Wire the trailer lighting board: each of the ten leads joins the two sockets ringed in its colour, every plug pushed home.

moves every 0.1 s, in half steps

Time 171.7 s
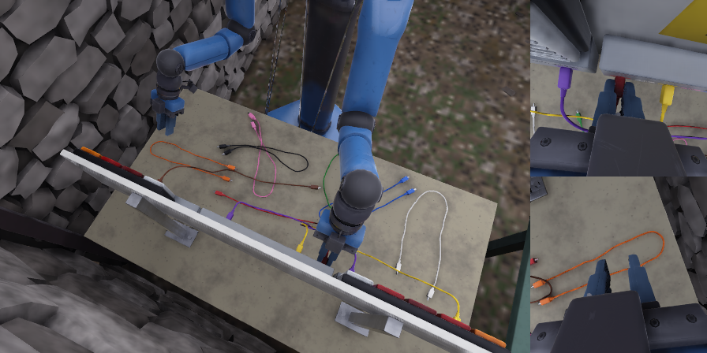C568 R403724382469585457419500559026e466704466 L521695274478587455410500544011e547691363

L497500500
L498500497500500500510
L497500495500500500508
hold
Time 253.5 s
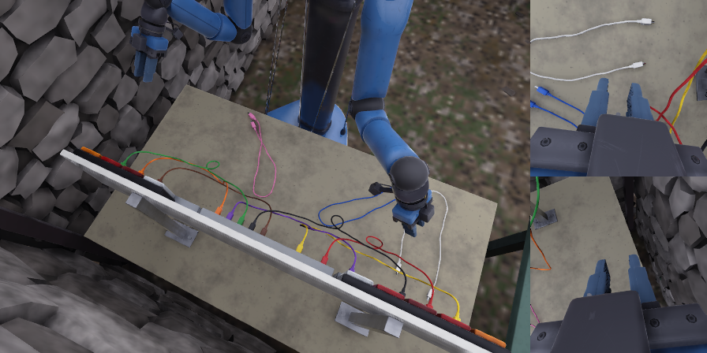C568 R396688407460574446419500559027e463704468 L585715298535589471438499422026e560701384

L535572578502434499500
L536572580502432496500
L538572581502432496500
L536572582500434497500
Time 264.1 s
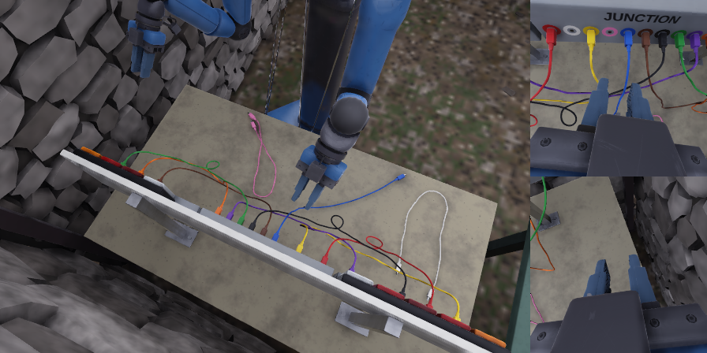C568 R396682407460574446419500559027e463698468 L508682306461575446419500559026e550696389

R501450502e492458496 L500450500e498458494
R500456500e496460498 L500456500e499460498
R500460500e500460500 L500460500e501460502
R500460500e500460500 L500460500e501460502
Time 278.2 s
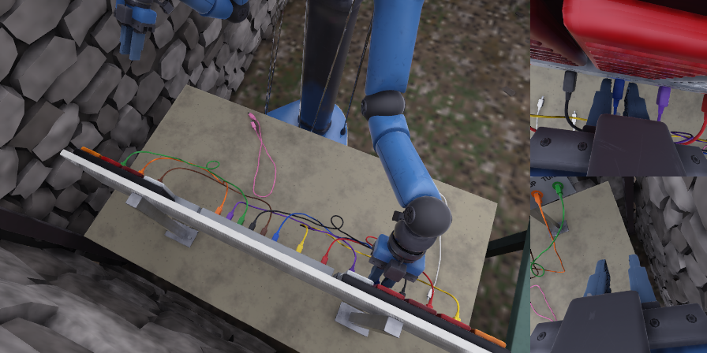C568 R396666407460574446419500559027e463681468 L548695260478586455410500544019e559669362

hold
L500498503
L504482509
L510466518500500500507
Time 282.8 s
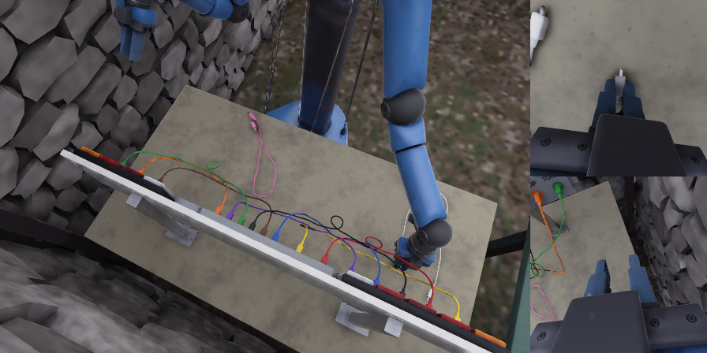C568 R396666407460574446419500559027e464681468 L586756278492597477404500529012e571667361

L546484541492502503500
L555486571488502504500
L532480590487500502500
L496470598488500504500
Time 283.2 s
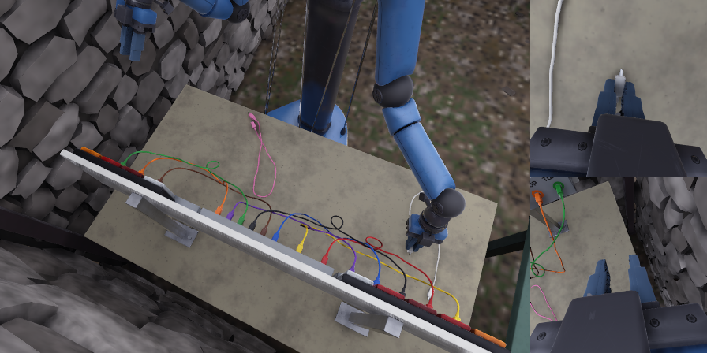C568 R396666407460574446419500559027e463682468 L594752293490594469405500530012e570676380

L464460594488502504500
L442448585490504502500
L424438566491504504500
L416432547490506507500
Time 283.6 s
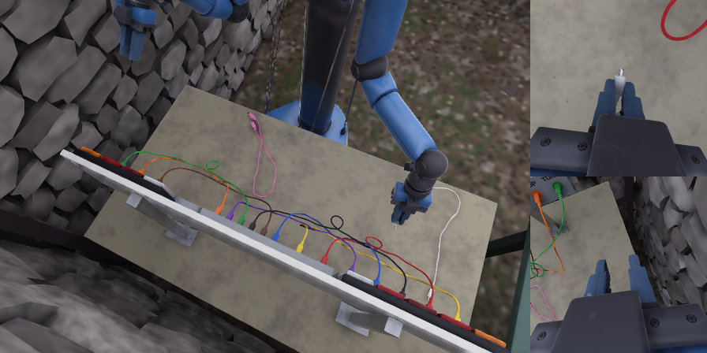C568 R396666407460574446419500559027e463681468 L581740310487591461405500532012e560682405

L412426525490506507500
L409422506487506506500
L405420491486506508500
L406420481486508508500
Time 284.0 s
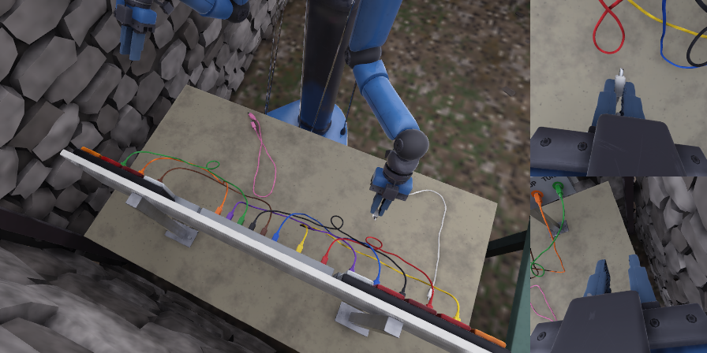C568 R396666407460574446419500559027e463681468 L561723311481587454407500536012e557682416

L406422474486508508500
L407422468484506509500
L407422462484506509500
L408426460484506509500
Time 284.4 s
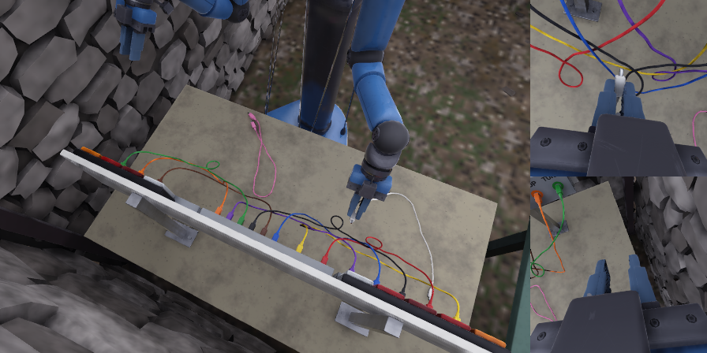C568 R396666407460574446419500559027e464681468 L541706304475580445409499541012e558682413

L407432455484506509500
L407440448483506507500
L413460436483504507500
L426484430487502506500
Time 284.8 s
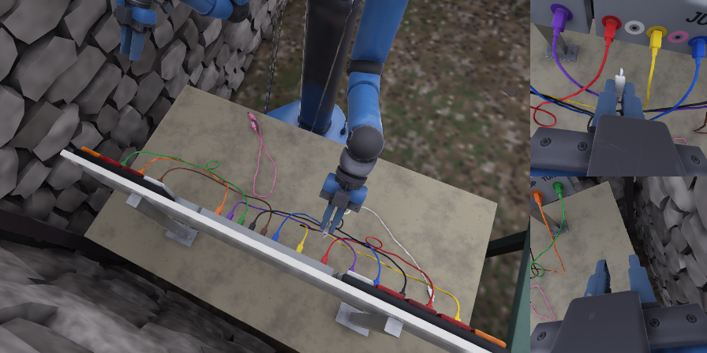C568 R396666407460574446419500559027e464681468 L522696291469571437410500544012e557682403

L451500441492502503500
L474508460496500501500
L492508481
L499502496
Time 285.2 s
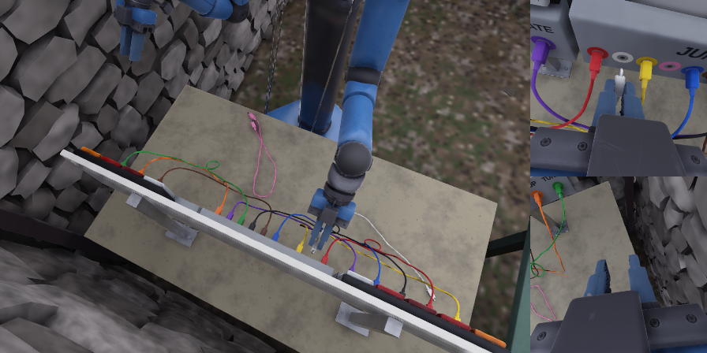C568 R396666407460574446419500559027e463681468 L516697283468569435410500544012e554681395

hold
hold
hold
hold
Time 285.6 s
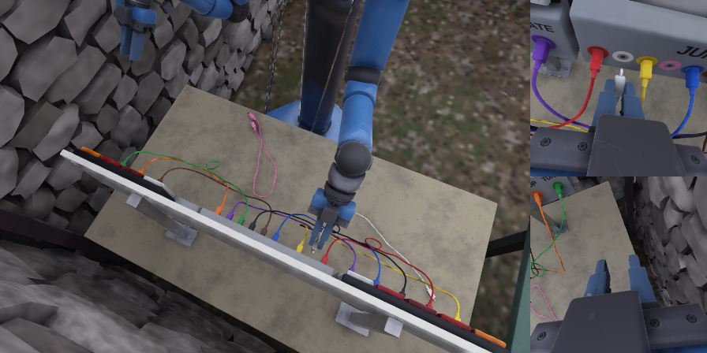C568 R396666407460574446419500559027e464681468 L516697284468569435410500544012e554681395

hold
hold
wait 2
L497498492
L491500484
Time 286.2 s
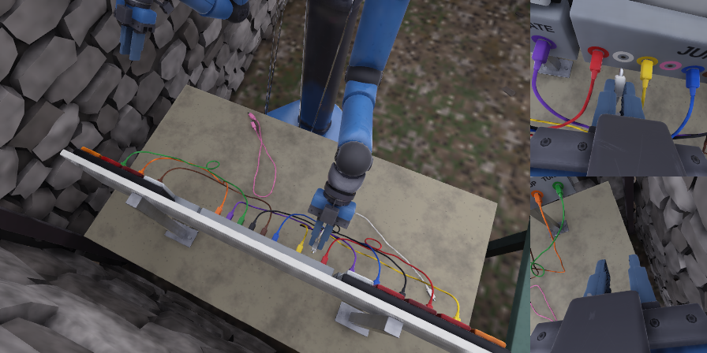C568 R396666407460574446419500559027e463681468 L516697283468569435410500544012e554681395

L490500482
L493498483
L495498486
L494498487
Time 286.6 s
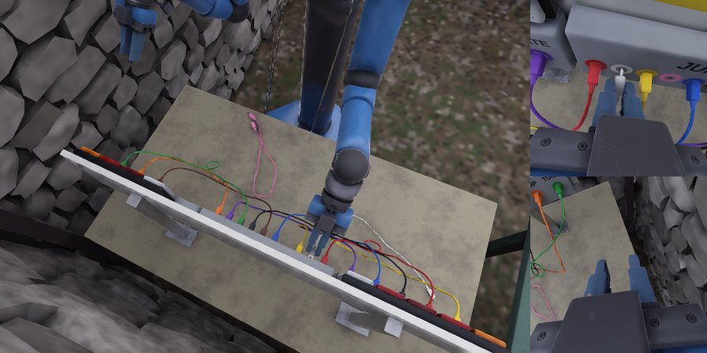C568 R396666407460574446419500559027e463681468 L514697280468569435410500544012e553680391

L494498487
L491500480498500501500
L487500475497500502500
L485500469494500502500
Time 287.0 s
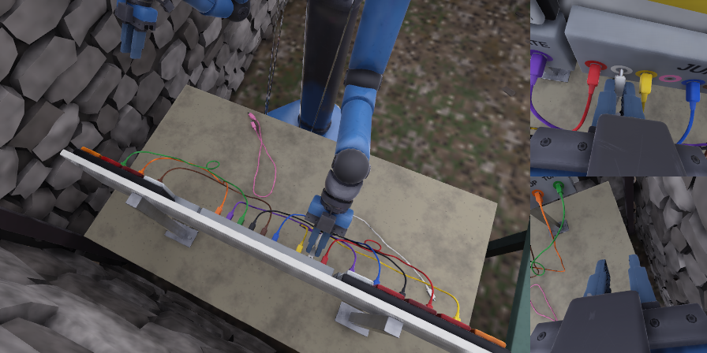C568 R396665408460574446419500559027e464681469 L514697280469570436410500544012e553680390

L482500461492500503500
L479500456
hold
L481500455
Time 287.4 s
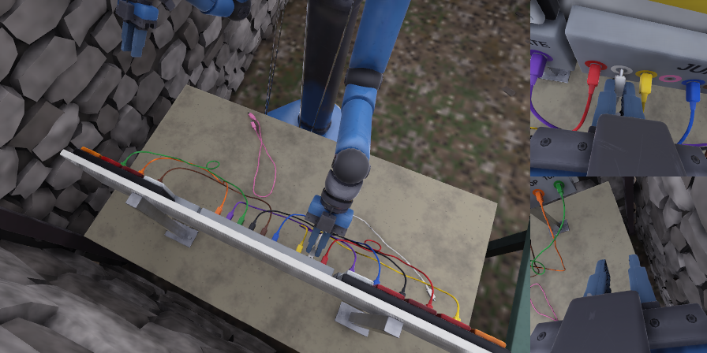C568 R397665409460574445419500559027e464681469 L514697280468570436410500544012e552679389

hold
hold
L489500478496500501500
L499500498498500501500
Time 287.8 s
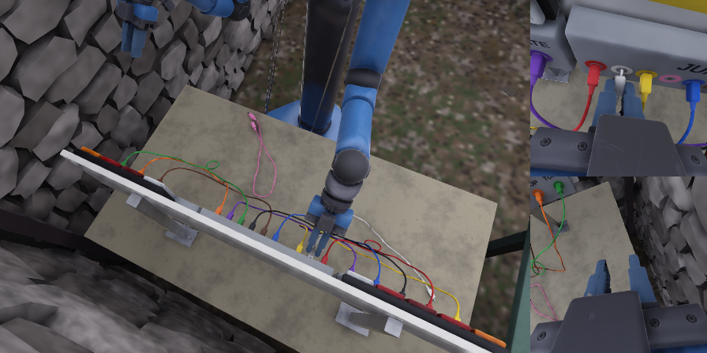C568 R397665409460574446419500559027e464682468 L514697280469570436410500544012e552680390

L503500508
L506500515
L508498521
L511496522
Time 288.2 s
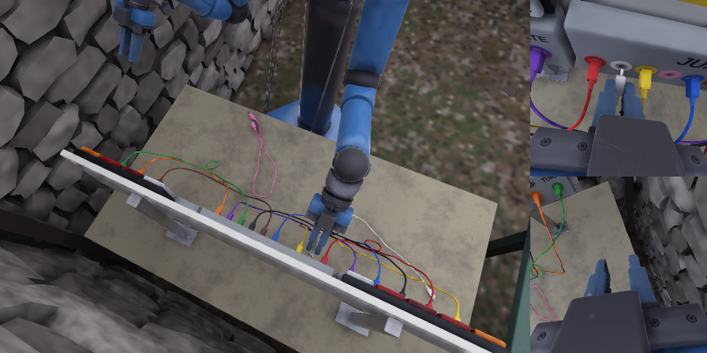C568 R395666406460574446419500559027e463681468 L515697282468569435410500544012e554680393

L508496514
L502500503
hold
hold
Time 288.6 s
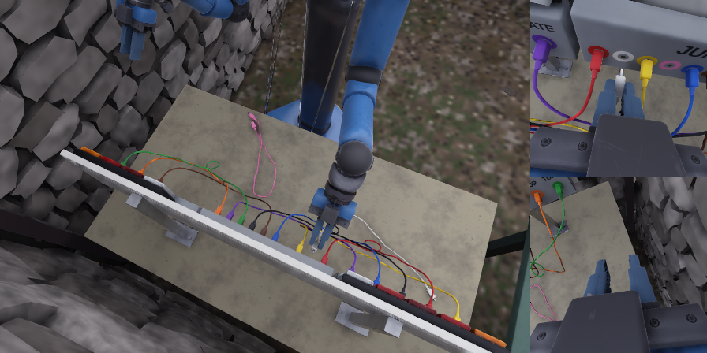C568 R396666407460574446419500559027e464681469 L516696284468569435410500544012e554681395

hold
hold
hold
L501496502
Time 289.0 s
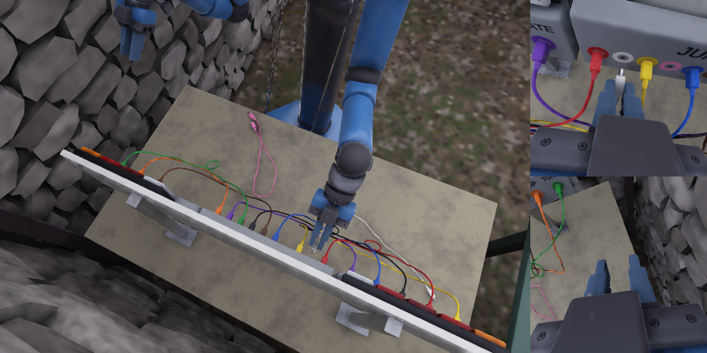C568 R396666407460574446419500559027e463681468 L516697284468569435410500544012e554681395

hold
L500500500
hold
hold
